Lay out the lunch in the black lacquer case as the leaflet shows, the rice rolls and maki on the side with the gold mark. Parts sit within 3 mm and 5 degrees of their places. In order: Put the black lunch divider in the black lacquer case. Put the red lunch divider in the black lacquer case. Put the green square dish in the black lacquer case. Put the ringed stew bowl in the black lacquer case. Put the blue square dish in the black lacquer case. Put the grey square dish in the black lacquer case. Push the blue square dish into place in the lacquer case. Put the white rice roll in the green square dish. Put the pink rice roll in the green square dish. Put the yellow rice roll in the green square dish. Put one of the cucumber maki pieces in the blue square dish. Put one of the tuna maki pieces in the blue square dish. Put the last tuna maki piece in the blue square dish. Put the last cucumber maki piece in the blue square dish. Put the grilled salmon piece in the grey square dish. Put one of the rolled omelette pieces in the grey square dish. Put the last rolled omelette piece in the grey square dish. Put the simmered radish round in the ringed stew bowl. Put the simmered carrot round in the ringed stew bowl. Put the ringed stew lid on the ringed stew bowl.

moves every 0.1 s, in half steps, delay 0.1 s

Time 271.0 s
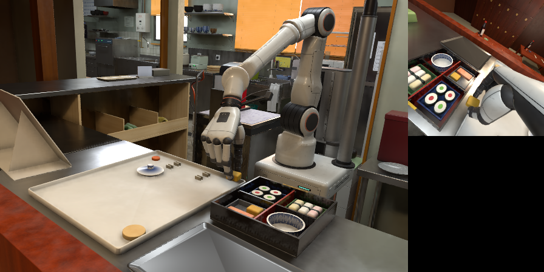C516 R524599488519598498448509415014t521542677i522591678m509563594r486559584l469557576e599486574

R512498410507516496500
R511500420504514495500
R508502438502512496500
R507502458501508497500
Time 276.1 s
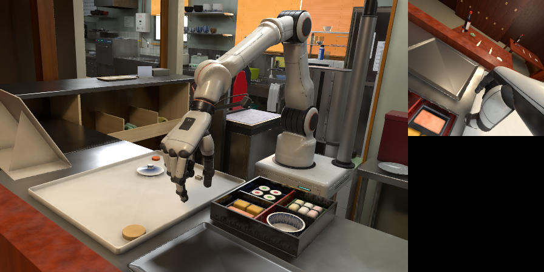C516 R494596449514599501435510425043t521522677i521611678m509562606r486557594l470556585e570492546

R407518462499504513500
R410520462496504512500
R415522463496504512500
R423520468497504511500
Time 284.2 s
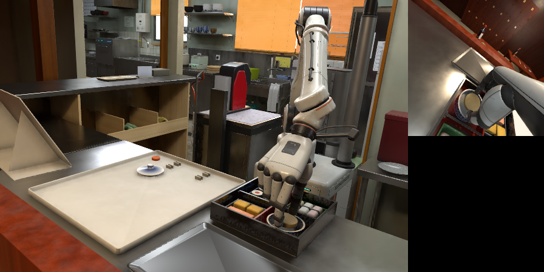C516 R554605438500600500437500422033t521530677i521605678m509563594r486559584l469558576e590487554

Rt500497500i500501500m500499505r500499503l500498503
Rm500499508r500501505l501498506
Rm500500508r500500505
Rm500500505r500501504l501500505
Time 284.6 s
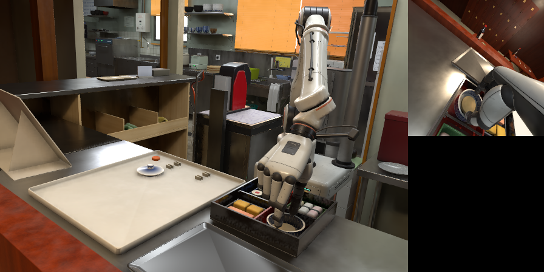C516 R554605438500600500437500422035t521527677i521607678m509562601r486559588l469556581e590487554

Rm500500503r500500503
Rm500500502r500499502
Ri501499500r500499502
R498498501498496501500t500506500i501494500m500500501r500498502
R498500501500488500500
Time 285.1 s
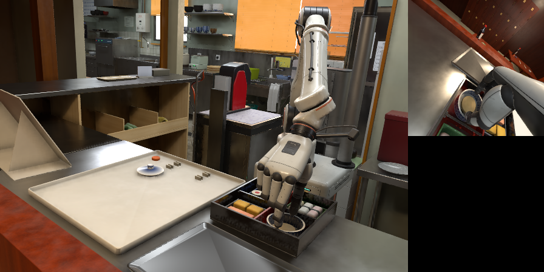C516 R554605438500600500437500422036t521527677i521607678m509562605r486558592l470556584e590487554

R500502500502480499500t500506500i500494500
R500502500501474497500t500505500i500495500
R500500500499474498500t500502499i500498499
R498500501499480498500t500505499i500494499m500500497r500501497l500500498
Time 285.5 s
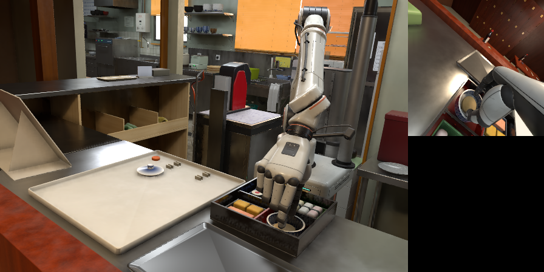C516 R554606437500600500448500414025t522534677i522599678m509562605r486557594l470556584e589488554

R498500501499488498500t500501500i500498500m500501500r500501500l500499500
R498498501t500504500i500496500m500500498r500500498l500500499
Ri500497499m500500496r500500496l501501497
R501498502500500500500t499499500i499500500m500500502r500500501l501500501
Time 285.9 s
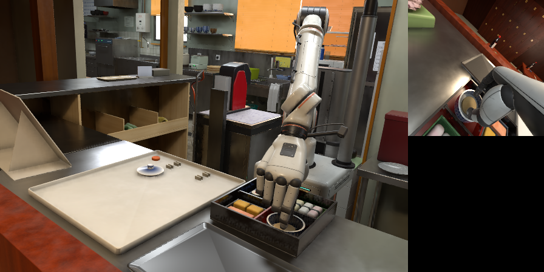C516 R554606437500600500457500410020t522538676i522596678m509562604r486558592l469555584e589488554

R501502502m500500503
R499508503
R499508503t500499500l500500501
R500506504
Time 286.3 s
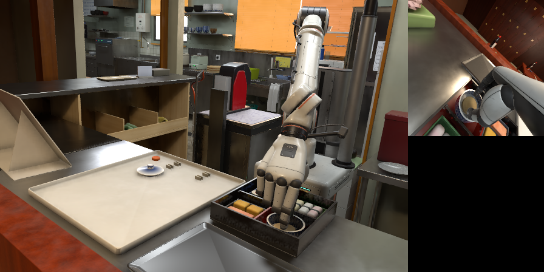C516 R554607437500600500457500410020t521537676i521596678m509562605r486557593l470555584e588488553

R500504504
R502502506
hold
hold
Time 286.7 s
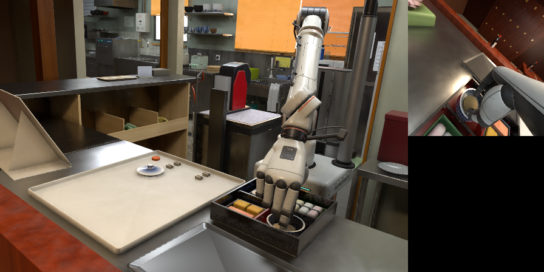C516 R554608438500600500457500410021t521537676i521596678m509562605r486557593l470555585e588488553

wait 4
R500498504
hold
R500498504
R500498504
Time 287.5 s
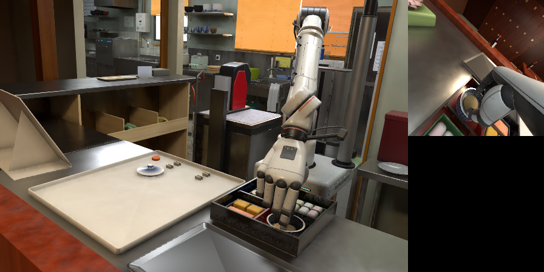C516 R554608438500600500457500410020t521537676i521596678m509562605r486557593l470555585e588488553

R500498504
hold
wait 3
R500492500t501499501
R500484500
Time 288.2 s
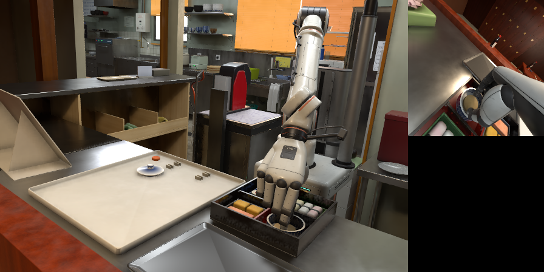C516 R554608438500600500457500410020t521537676i521596678m509562605r486558593l470555585e589488554

R497464502
R492450510t500499500i500502500
R473456536500496500500
R451474564500494500500i500501500
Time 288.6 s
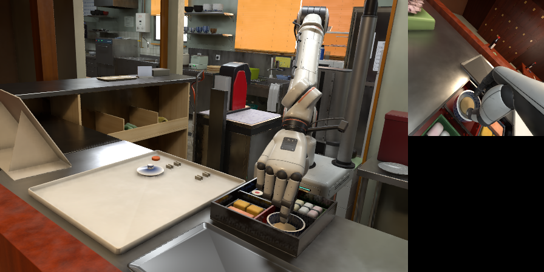C516 R553600439500600500458500409022t522536677i521597678m509562605r486558593l470555585e590486560

R438488582499494498500
R431492586501492497500
R431494586502492499500
R431496586501492502500
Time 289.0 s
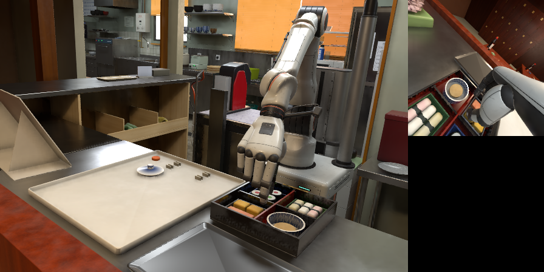C516 R541598454500600499462499408023t522535677i522598678m509562605r486558593l470555585e592486568

R431498589503492501500
R431498586502492499500
R428498585503492501500
R430500587503492501500
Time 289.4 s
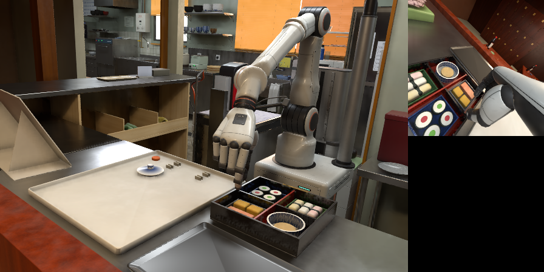C516 R525597473500600499467499406023t522535677i522598678m509562605r486558593l470555585e596486572

R430502587503492501500
R428504588503494501500
R430504587504494500500
R430506587504492500500
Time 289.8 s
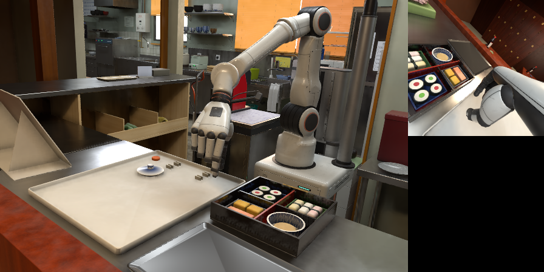C516 R510597491500600498472498404023t522535677i522598678m509562605r486558593l470555585e594486571

R430508587504492500500
R431510589504492500500
R431510586503492501500
R431512586503494501500
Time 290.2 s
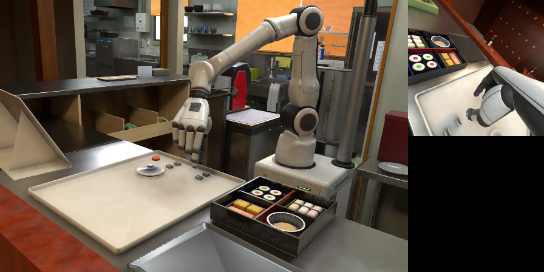C516 R494598510500600499478499402023t522535677i522598678m509562605r486558593l470555585e585486568

R431514586504494500500
R432514588503492498500
R432514588503492498500
R430516587504492500500
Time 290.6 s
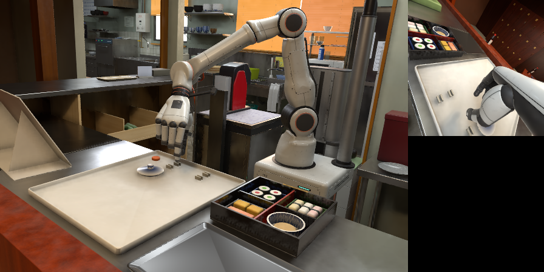C516 R479600529500600498484498401023t522535677i522598678m509562605r486558593l470555585e571489569

R431516586503492501500
R433516585503494501500
R437514580503494501500
R447512569503494501500
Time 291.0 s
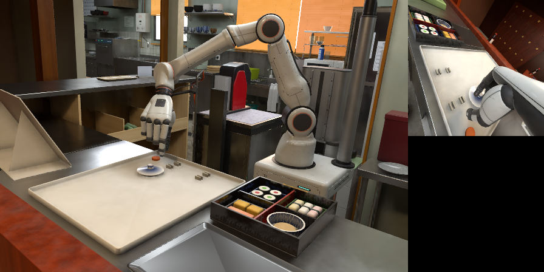C516 R464604548500600499489499401023t522535677i522598678m509562605r486558593l470555585e555495574

R459508554503496501500
R471506537503498501500
R487502517
R498500504
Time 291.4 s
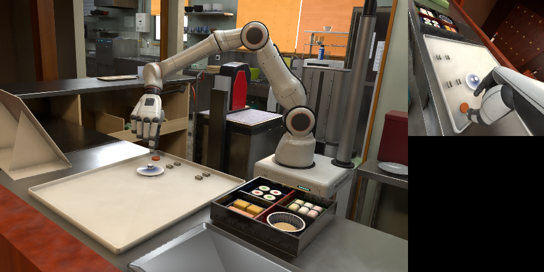C516 R454606560500600499493499400023t522535677i522598678m509562605r486558593l470555585e545501579

hold
hold
hold
R503498498
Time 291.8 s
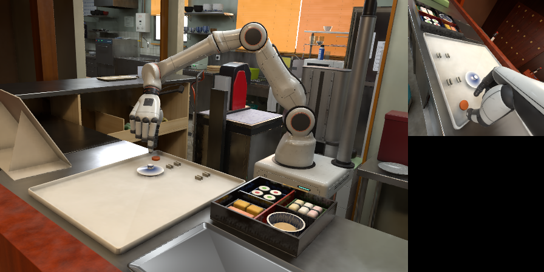C516 R453606561500600500493500400023t522535677i522598678m509562605r486558593l470555585e544501579

R505498497
hold
hold
hold
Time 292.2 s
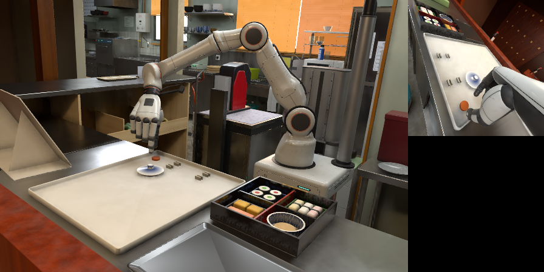C516 R453606560500600500493500400023t522535677i522598678m509562605r486558593l470555585e545501579

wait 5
R512510500t500498499i500502500
R519524500
R517526501
R510520501
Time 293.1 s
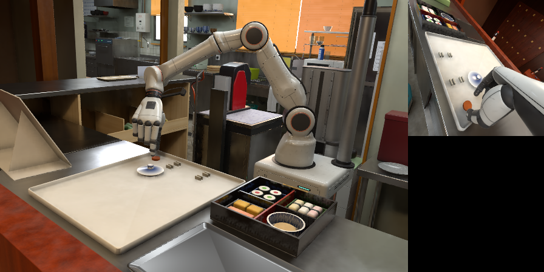C516 R456610560500600500493500400026t522534676i522599678m509562605r486558593l470555585e545501579

R504516500
R502518499
R502518499
R503518501
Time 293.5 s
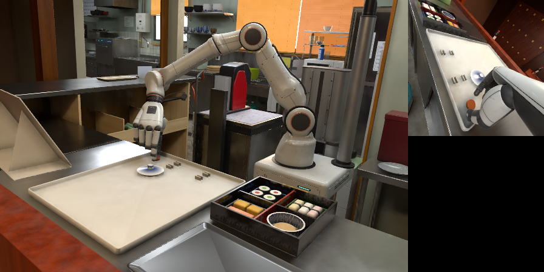C516 R456614561500600500493500400026t522533676i522599678m509562605r486558593l470555585e544501579

hold
hold
Rt500502500i500498500l500500499
Rt500504500i500496500m500500496r500500496l501501497
Rm500499495l501501496
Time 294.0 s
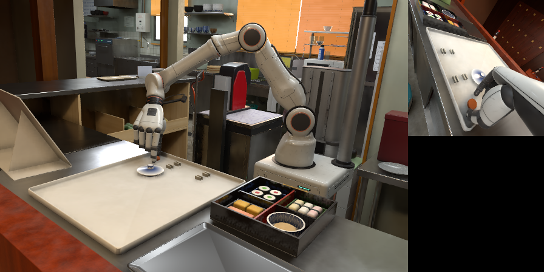C516 R456615561500600500493500400025t522534676i522599678m509562605r486557593l469555584e543502579

Rt500504499i500495499m500500495r500500496l501501496
Rt500503500i500495499m500500495r500500496l500501497
Rt500503500m500500496r500500496l500501497
Rm500500496r500501496l500501497
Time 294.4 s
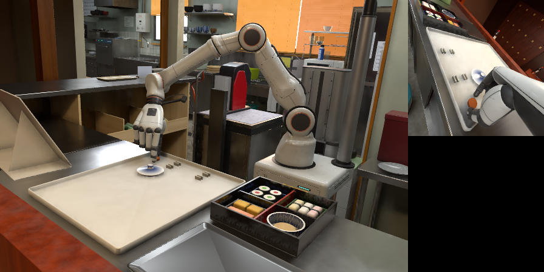C516 R456615561500600500493500400018t522539676i522594677m509562598r486558587l470557579e543502579

R502502499t500502500i500499500m500501497
Rt500502500i500498500r500502498
Rl501500499
Rt500503500i500498500
Ri500498500
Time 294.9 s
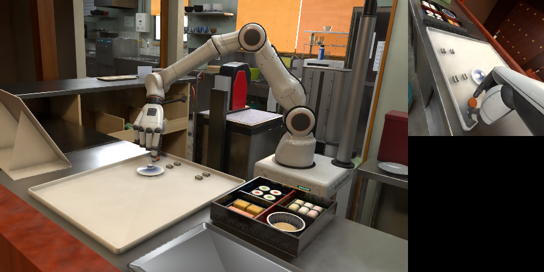C516 R456615561500600500493500400016t522540676i522592677m510563594r486559584l470558576e543502579

Rt500503500
Rt500504499i500497499r499500500
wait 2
Ri500498500
hold
R503498498
R503478498
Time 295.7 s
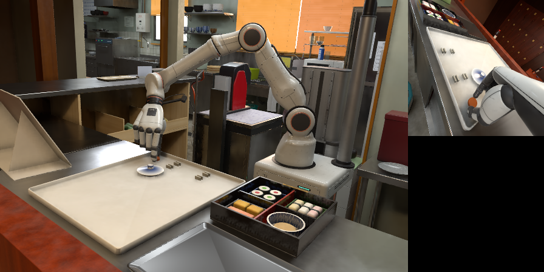C516 R456615561500600500493500400014t522541676i522591677m510563594r486559584l470558576e543502579

R506454494
R524444471500506500500
R546454442500514500500
R562470426500520500500
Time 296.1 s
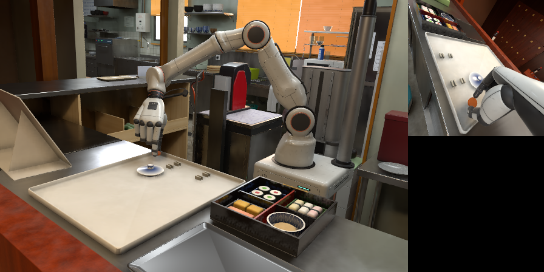C516 R459607556500600500489500401014t522542676i522591677m510563594r486559584l470558576e552496576

R568480417500522500500
R570486416500522500500
R569486414500522500500i500497500
R569488414498522501500
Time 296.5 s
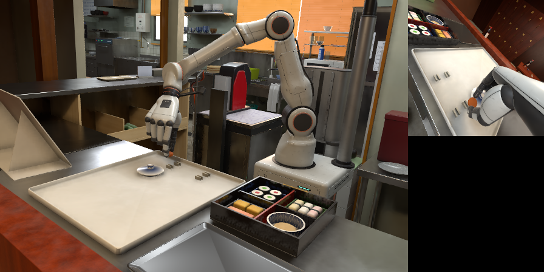C516 R472603541500600501475501403014t522542676i522591677m510563594r486559584l470558576e567490571

R569488414498522501500
R570488416497522499500t500503500i501496499
R568488417497522499500
R570490416498524501500
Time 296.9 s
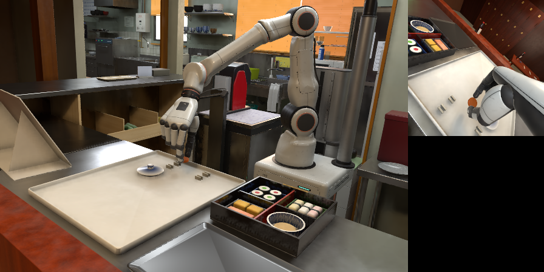C516 R487601522500600501458501409014t522542676i522591678m510562594r486559584l470558576e585486569

R568492417498522501500t500504499i500496499
R561494424498518501500
R553496434498518501500
R550496440499516498500
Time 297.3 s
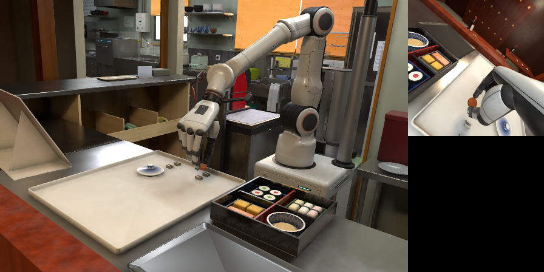C516 R501599504500600500444500417013t522542676i522591678m510562594r486559584l470558576e598486573

R544496446499514498500
R537498450498514501500
R538500452498514501500
R538498452499514498500
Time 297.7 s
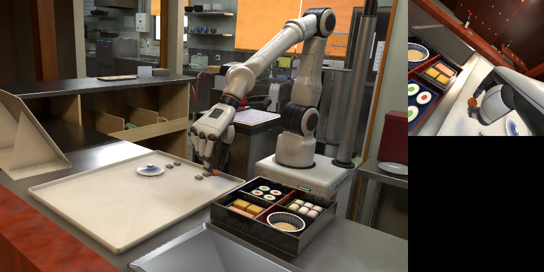C516 R511599491500600500434500425013t522542676i522591678m510562594r486559584l470558576e601486576

R538498452497514499500
R537500453497512499500
R538500452498512501500
R540500447500514500500
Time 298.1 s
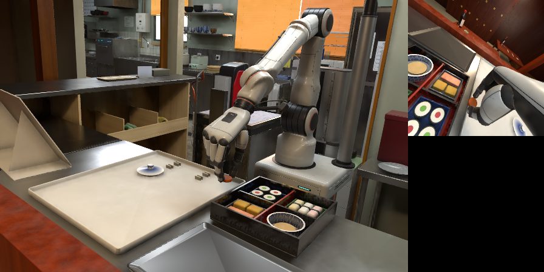C516 R520599481500600500427500431013t522542676i522591678m510562594r486559584l470558576e599486577

R542502443499516498500
R548502437497518499500
R557504426498520501500
R565504416498522501500
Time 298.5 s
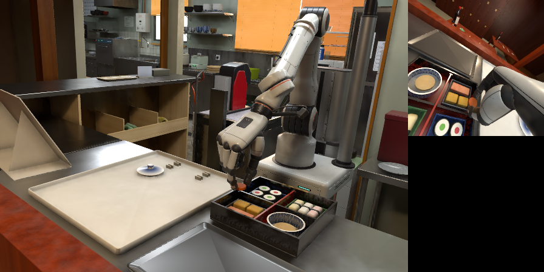C516 R531599466500600499419499442013t522542676i522591678m510562594r486559584l470558576e594486570

R566504413499522498500
R564504417499522498500
R559504425499520498500
R552504436497516499500
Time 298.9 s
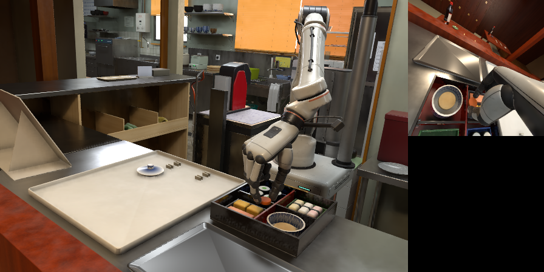C516 R544600449500600499411499455013t522542676i522591678m510562594r486559584l470558576e591487558

R537502453499512498500
R524502471499508498500
R510500489
hold
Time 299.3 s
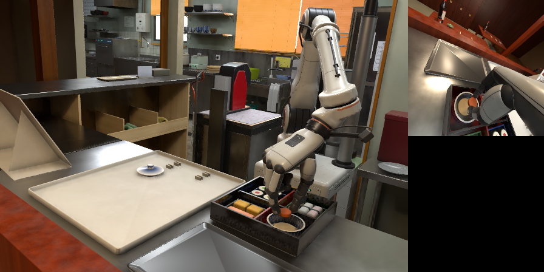C516 R553601438500600499406499465013t522542676i522591678m510563594r486559584l470558576e591489546

hold
R499498503
hold
hold
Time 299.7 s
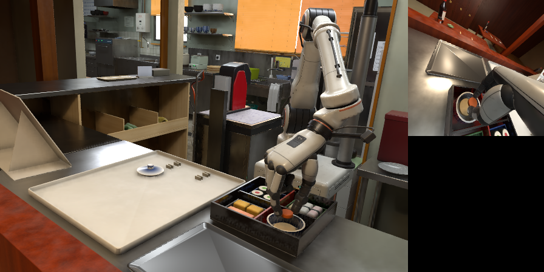C516 R554601438500600499406499465013t522542676i522591678m510562594r486559584l470558576e591489546

R496498505
hold
hold
R499498503
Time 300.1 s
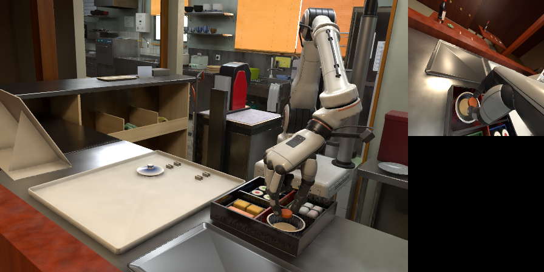C516 R553601438500600499406500465013t522542676i522591678m510563594r486559584l470558576e591489547

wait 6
R499500503
R501516502
R504532502
R504532502
R499522503
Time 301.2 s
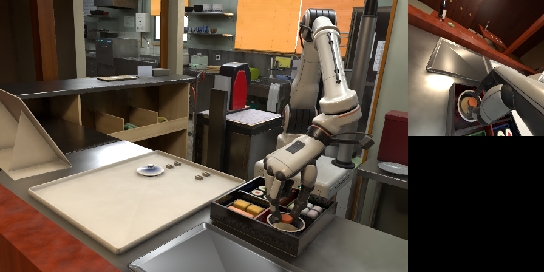C516 R554606438500600499406500465013t522542676i522591678m510563594r486559584l470558576e591490545

R499510503
hold
R499498503
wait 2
Rt500502500i500498500
Rt500499500i500499500l500500501
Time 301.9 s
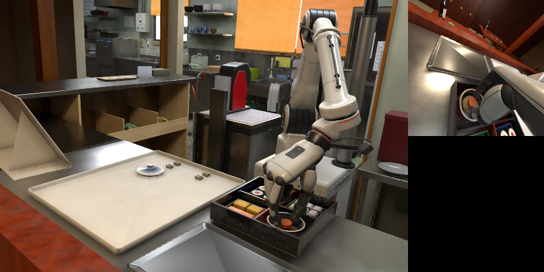C516 R554608438500600499406500465013t522542676i522591678m510563594r486559584l470558576e591490543

Ri500501500l500500501
Rt500498500i500502500l501500500
Rl501500499
Rl501500500
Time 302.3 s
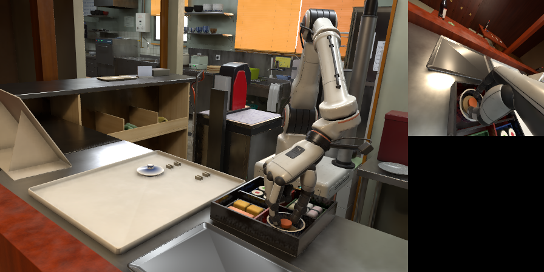C516 R554608438500600499406500465016t522540676i522593678m510563594r486559584l469558576e591490543

Rt500498500i500501500m500500503r500500503l500499502
Ri500502500m499501505
Rm499501506r500500503l500499502
Rm499501505r500500503l501500502
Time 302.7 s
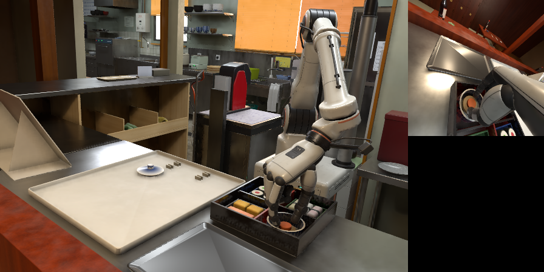C516 R554608438500600499406500465018t521539676i522594678m509563597r486559586l469557578e591490543

Ri499500500m500500503l501500502
Rm500500503r500500503l501500502
Rr500500503l500500502
R499484503m500500503l500500502
